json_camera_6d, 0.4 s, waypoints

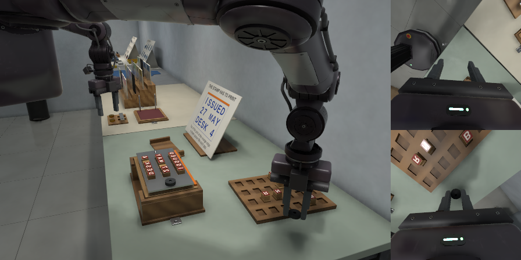R 216 175 620, 1 93 36, 92 13 -38, 25. L -328 -75 1079, 2 93 36, 60 -29 75, 60. Base. Camera 1203, -1 -93 -36
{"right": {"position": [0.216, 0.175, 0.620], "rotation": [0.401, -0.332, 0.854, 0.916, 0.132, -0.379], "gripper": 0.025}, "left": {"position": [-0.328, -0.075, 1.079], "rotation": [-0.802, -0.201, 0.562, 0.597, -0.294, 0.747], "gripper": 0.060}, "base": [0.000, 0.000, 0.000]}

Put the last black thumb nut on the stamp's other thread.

{"right": {"position": [0.167, 0.140, 0.647], "rotation": [-0.303, -0.338, 0.891, 0.953, -0.121, 0.278], "gripper": 0.000}, "left": {"position": [-0.328, -0.074, 1.080], "rotation": [-0.802, -0.200, 0.562, 0.597, -0.294, 0.747], "gripper": 0.060}, "base": [0.000, 0.000, 0.000]}
